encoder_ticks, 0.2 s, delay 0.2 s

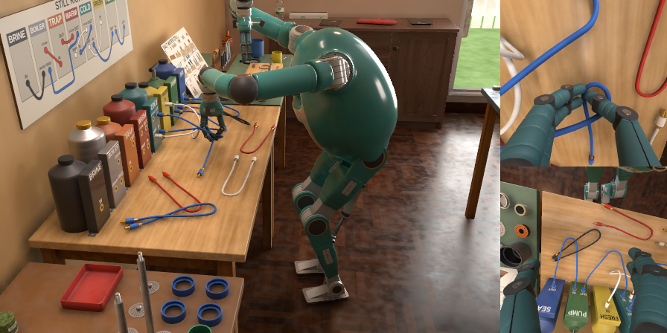R joints 113 72 -40 128 125 -112 2, 327 -176 300, 0 0 -100, 0 100 0, 126, tips 0 -75 146, 12 74 147, -12 74 147. L joints 106 49 -79 102 90 -84 52, 478 78 48, -3 2 -100, -91 40 4, 0, tips 0 10 146, 12 -5 147, -12 -8 147. Torso joints 401. Base. Camera 525 1862 821, -9 -89 -45, -99 11 -2
3338,2872,1593,3500,3473,778,2066,126,0,-75,146,12,74,147,-12,74,147,3249,2610,1151,3206,3072,1087,2637,0,0,10,146,12,-5,147,-12,-8,147,401,0,0,2048

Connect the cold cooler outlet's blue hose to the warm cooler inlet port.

3342,2871,1595,3498,3476,776,2067,126,0,-75,146,12,74,147,-12,74,147,3234,2574,1138,3162,3044,1105,2511,0,0,-7,138,12,8,141,-12,5,142,399,0,0,2048
